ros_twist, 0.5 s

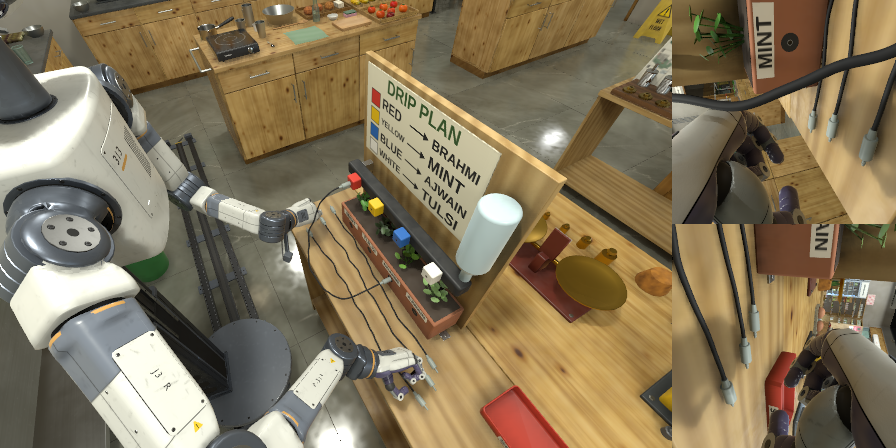R 528 -442 75, 30 -70 -65, 92 39 1, 12, tips 17 28 107, 17 67 108, 6 44 74, -10 40 66, -21 39 59. L 440 155 96, 4 76 -65, -100 5 0, 12, tips 17 -28 107, 18 -67 108, 6 -44 74, -10 -40 66, -21 -39 59. Base. Camera 342 -554 885, 18 61 -77, 94 -34 -5

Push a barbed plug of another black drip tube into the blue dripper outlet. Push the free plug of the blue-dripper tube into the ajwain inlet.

right_twist: {linear: {x: 0.031, y: -0.039, z: -0.021}, angular: {x: 0.00, y: 0.01, z: -0.41}}
right_gripper: {position: 0.013}
right_thumb: {thumb_x: 0.000, thumb_y: 0.000, thumb_z: 0.000}
right_index: {index_x: 0.000, index_y: 0.000, index_z: 0.000}
right_middle: {middle_x: 0.000, middle_y: 0.000, middle_z: 0.000}
right_ring: {ring_x: 0.000, ring_y: 0.000, ring_z: 0.000}
right_little: {little_x: 0.000, little_y: 0.000, little_z: 0.000}
left_twist: {linear: {x: 0.008, y: -0.015, z: -0.058}, angular: {x: 0.01, y: 0.00, z: 0.40}}
left_gripper: {position: 0.012}
left_thumb: {thumb_x: 0.000, thumb_y: 0.000, thumb_z: 0.000}
left_index: {index_x: 0.000, index_y: 0.000, index_z: 0.000}
left_middle: {middle_x: 0.000, middle_y: 0.000, middle_z: 0.000}
left_ring: {ring_x: 0.000, ring_y: 0.000, ring_z: 0.000}
left_little: {little_x: 0.000, little_y: 0.000, little_z: 0.000}
cmd_vel: {linear: {x: 0.000, y: 0.000}, angular: {z: 0.000}}
